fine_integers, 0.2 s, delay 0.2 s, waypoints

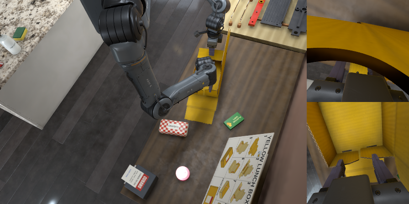R 284 -87 885, -1 0 -100, 96 -26 -1, 66. L 350 148 904, 0 0 -100, -25 -97 0, 50. Base. Camera 230 -734 2015, -17 45 -88, 98 3 -17
28435,-8745,88542,-24934,-19051,92,6624,35045,14754,90376,31124,-3976,49,5026,0,0,0

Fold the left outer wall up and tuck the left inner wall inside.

28537,-8898,87854,-24953,-19060,91,6565,35378,15302,88281,31139,-3972,78,5029,9,19,6
